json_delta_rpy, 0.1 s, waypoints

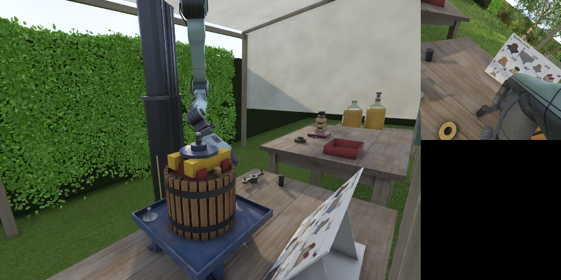R 242 -200 158, 2 2 -100, 90 -43 0, 30, tips 22 23 129, 22 90 131, 8 53 90, -13 48 80. Base. Camera 412 -1020 519, -25 93 -26, 97 25 -3

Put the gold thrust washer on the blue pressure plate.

{"arm": {"position": {"x": 1.6, "y": 17.2, "z": -44.5}, "rotation": {"roll": -1.0, "pitch": 0.5, "yaw": 7.4}, "grip": 0.27, "thumb": {"thumb_x": -0.3, "thumb_y": -0.3, "thumb_z": -0.6}, "index": {"index_x": -0.1, "index_y": 0.4, "index_z": 0.0}, "middle": {"middle_x": 0.0, "middle_y": -0.4, "middle_z": 0.0}, "ring": {"ring_x": 0.0, "ring_y": 0.4, "ring_z": -0.1}}, "base": {"forward": -0.7, "left": 0.0, "turn_left": 0.0}}
